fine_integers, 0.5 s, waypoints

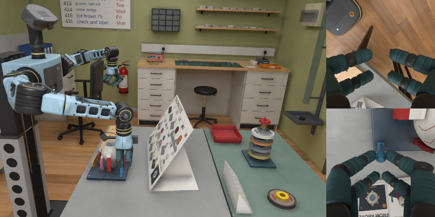R 528 -351 81, 1 3 -100, -1 100 3, 12, tips 19 -13 131, 19 15 131, -19 9 129, -19 -9 129. L 335 343 202, 0 0 -100, 64 77 0, 20, tips 19 18 109, 19 -18 109, -19 -18 109, -19 18 109. Base. Camera 684 -1223 638, -1 94 -34, 100 3 3
52843,-35095,8072,-208,31279,482,1154,1862,-1322,13133,1857,1452,13124,-1857,945,12886,-1857,-876,12890,33499,34260,20200,-10661,-29531,-65,1994,1860,1839,10901,1857,-1775,10878,-1857,-1793,10899,-1857,1793,10903,0,0,0

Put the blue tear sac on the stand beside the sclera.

52816,-35118,7706,-204,31277,474,897,1862,-1244,13133,1857,1379,13104,-1857,1270,13007,-1857,-1186,13008,33502,34270,20196,-10657,-29519,-48,2004,1860,1781,10877,1857,-1747,10869,-1857,-1779,10869,-1857,1739,10874,-4,4,1
